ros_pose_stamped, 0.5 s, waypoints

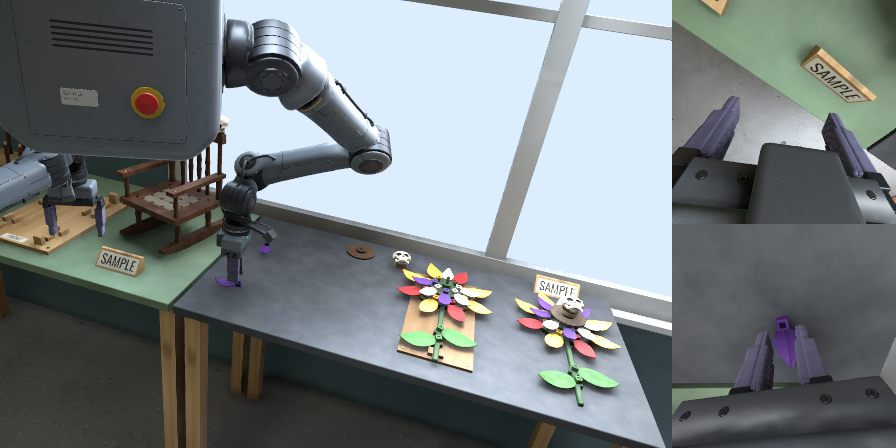R 201 -202 37, 1 0 -100, -96 28 -1, 27. L 250 170 123, 0 0 -100, 0 -100 0, 94. Base. Camera -874 -181 739, 87 -21 -45, -17 -98 13
right_pose: {position: {x: 0.2013, y: -0.2016, z: 0.0365}, orientation: {x: -0.601, y: 0.799, z: -0.002, w: 0.002}}
right_gripper: {position: 0.0269}
left_pose: {position: {x: 0.2501, y: 0.1702, z: 0.1232}, orientation: {x: -1.000, y: 0.000, z: 0.000, w: 0.001}}
left_gripper: {position: 0.0940}
base: {forward: 0.0000, left: 0.0000, turn_left: 0.000}

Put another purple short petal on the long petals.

right_pose: {position: {x: 0.2010, y: -0.1988, z: 0.0310}, orientation: {x: -0.601, y: 0.799, z: -0.001, w: 0.002}}
left_pose: {position: {x: 0.2499, y: 0.1695, z: 0.1231}, orientation: {x: -1.000, y: 0.000, z: 0.000, w: 0.000}}
base: {forward: -0.0002, left: 0.0000, turn_left: 0.000}
